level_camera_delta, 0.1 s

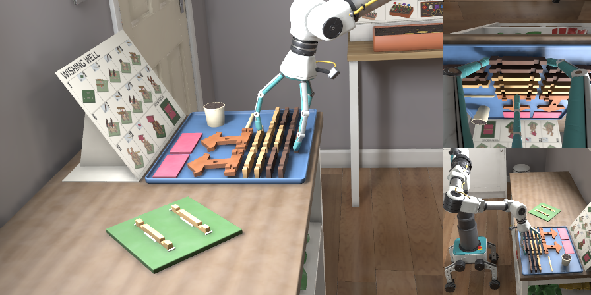R 101 548 1387, -25 97 6, -65 -12 -75, 128, tips 0 -74 200, 64 41 199, -53 30 201. Base. Camera 1383, -4 38 92, 100 10 0

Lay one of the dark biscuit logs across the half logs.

R499491498500500500485t500510501i490487501m500500500 B500500500
